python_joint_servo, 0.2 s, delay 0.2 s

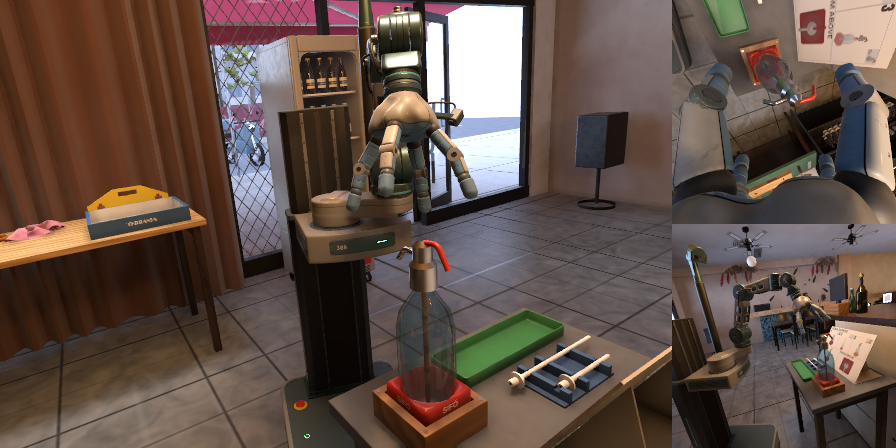R joints -58 72 13 83 6 62 19, 611 7 376, 37 -14 -92, 71 -60 37, 160, tips 0 -93 158, 93 0 158, 0 93 158, -93 0 158. Torso joints 588. Camera 1227 -229 523, -95 18 -27, 21 97 -9
arm.servo_j([-1.008, 1.249, 0.220, 1.445, 0.097, 1.076, 0.339])
arm.gripper.move(0.160)
arm.move_thumb(0.000, -0.093, 0.158)
arm.move_index(0.093, 0.000, 0.158)
arm.move_middle(0.000, 0.093, 0.158)
arm.move_ring(-0.093, 0.000, 0.158)
torso.move(0.588)

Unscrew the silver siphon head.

arm.servo_j([-0.956, 1.202, 0.260, 1.402, 0.010, 1.093, 0.210])
